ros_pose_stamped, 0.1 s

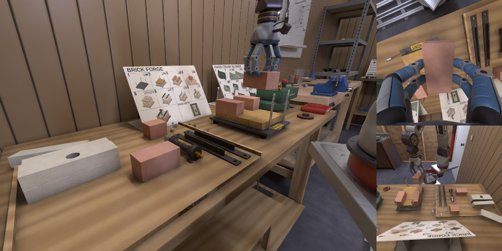R 461 -409 1066, 0 1 -100, 74 67 0, 50, tips 18 -34 146, 18 32 146, -18 32 146, -18 -34 146. Base. Camera 501 288 1096, 30 -89 -34, -95 -32 -1
pose: {position: {x: 0.4607, y: -0.4085, z: 1.0664}, orientation: {x: -0.405, y: -0.914, z: -0.004, w: 0.003}}
gripper: {position: 0.0503}
thumb: {thumb_x: 0.0184, thumb_y: -0.0339, thumb_z: 0.1461}
index: {index_x: 0.0184, index_y: 0.0324, index_z: 0.1462}
middle: {middle_x: -0.0184, middle_y: 0.0322, middle_z: 0.1464}
ring: {ring_x: -0.0184, ring_y: -0.0341, ring_z: 0.1462}
base: {forward: 0.0000, left: 0.0000, turn_left: 0.000}

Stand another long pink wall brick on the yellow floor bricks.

pose: {position: {x: 0.4413, y: -0.4586, z: 1.0676}, orientation: {x: -0.359, y: -0.933, z: 0.000, w: 0.002}}
gripper: {position: 0.0356}
thumb: {thumb_x: 0.0184, thumb_y: -0.0056, thumb_z: 0.1364}
index: {index_x: 0.0184, index_y: -0.0087, index_z: 0.1293}
middle: {middle_x: -0.0184, middle_y: -0.0098, middle_z: 0.1286}
ring: {ring_x: -0.0184, ring_y: 0.0073, ring_z: 0.1295}
